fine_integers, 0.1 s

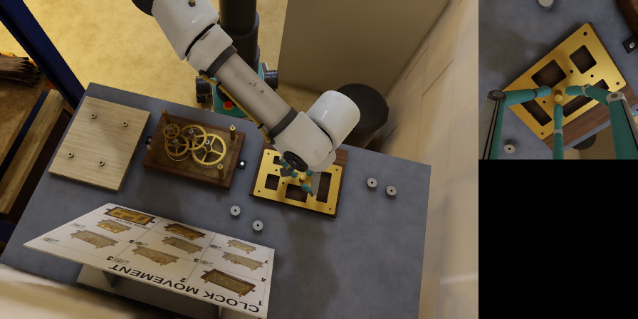R 609 102 28, 0 0 -100, -100 -4 0, 27, tips 0 -20 200, 17 10 200, -17 10 199. Base. Camera 893 -77 872, -38 3 -93, 9 100 0
60921,10211,2781,-22688,21728,-89,2733,0,-2024,19968,1709,1030,19987,-1738,989,19943,0,0,0

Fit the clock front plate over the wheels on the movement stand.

60931,10204,1763,-22667,21724,-101,1925,0,-1524,19968,1209,730,19987,-1338,789,19944,7,-18,0
